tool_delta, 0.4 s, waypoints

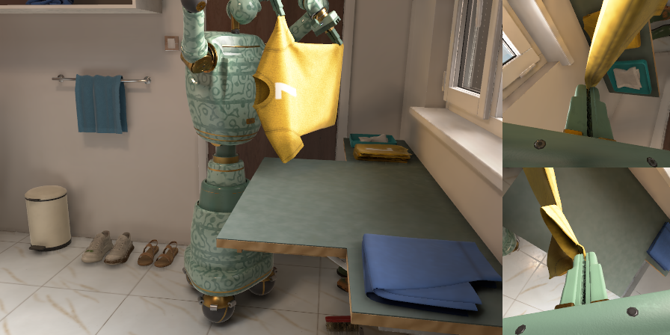R 104 -111 1769, 37 91 -19, 60 -39 -70, 2. L 362 -12 1987, 62 78 7, -59 40 70, 2. Base. Camera 1289, 0 26 97, 100 -1 0

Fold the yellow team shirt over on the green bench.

R497505502500505486498 L496537483494497487498 B500500500
